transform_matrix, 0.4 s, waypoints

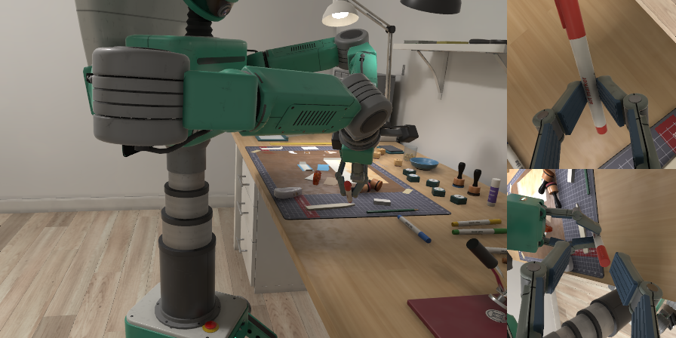R 466 -135 192, 0 76 -65, 0 -65 -76, 40. L 442 -45 105, 0 -56 -83, -100 1 0, 12. Base. Camera 522 -946 416, -31 90 -29, 94 34 3
right matrix: 1.000 0.004 0.001 0.466 0.002 -0.652 0.758 -0.135 0.003 -0.758 -0.652 0.192; gripper: 0.040
left matrix: -0.004 -1.000 -0.003 0.442 -0.830 0.005 -0.558 -0.045 0.558 0.000 -0.830 0.105; gripper: 0.012
base: 0.000 0.000 0.000

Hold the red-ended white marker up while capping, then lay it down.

right matrix: 1.000 0.005 0.003 0.520 0.001 -0.641 0.767 -0.145 0.006 -0.767 -0.641 0.212
left matrix: 0.002 -1.000 -0.005 0.442 -0.992 -0.001 -0.129 -0.050 0.129 0.005 -0.992 0.056; gripper: 0.000
